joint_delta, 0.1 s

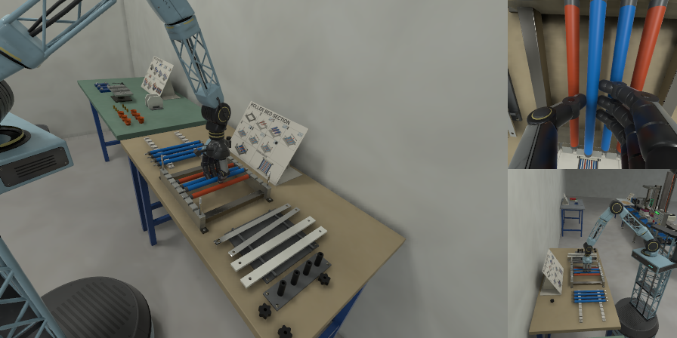R joints 33 46 5 111 -21 24 -79, 587 -316 927, -3 -8 -100, 36 93 -8, 16, tips 0 -21 176, 30 18 177, 0 18 178, -30 17 178. Torso joints 650. Base. Camera -107 -816 1519, 76 37 -53, 49 -86 10

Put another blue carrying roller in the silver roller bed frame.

R496507497498498496503501t500501499i500501500m500501500r500501500 B500500500
